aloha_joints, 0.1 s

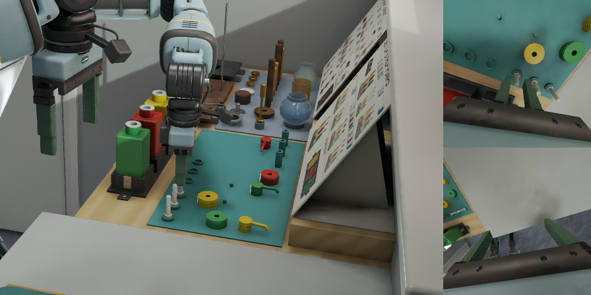R joints 139 53 -86 109 -70 106 -121, 443 -263 309, 0 0 -100, 0 -100 0, 110. L joints 121 32 -109 106 89 -73 89, 473 132 49, 0 0 -100, 27 -96 0, 26. Torso joints 406. Base. Camera 887 -1062 717, -24 87 -43, 95 30 6
[2.117, 0.560, -1.900, 1.848, 1.557, -1.279, 1.555, 0.24, 2.428, 0.923, -1.495, 1.899, -1.214, 1.858, -2.106, 1.00, 0.406, 0.000, 0.000, 0.000]

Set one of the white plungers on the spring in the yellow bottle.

[2.109, 0.558, -1.903, 1.847, 1.549, -1.274, 1.558, 0.00, 2.428, 0.923, -1.495, 1.899, -1.214, 1.858, -2.106, 1.00, 0.406, 0.000, 0.000, 0.000]
